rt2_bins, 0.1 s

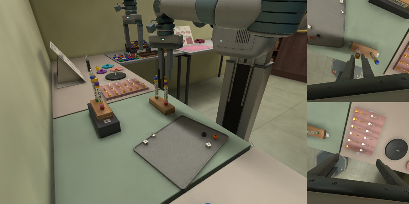R 459 -422 254, 0 0 -100, 0 -100 0, 128. L 532 -73 176, 0 0 -100, 35 -94 0, 21. Base. Camera 970 408 400, -53 -70 -47, -78 62 -4

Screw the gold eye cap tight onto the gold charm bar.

0 128 128 128 128 128 128 0 128 128 128 128 128 169 213 128 128 128
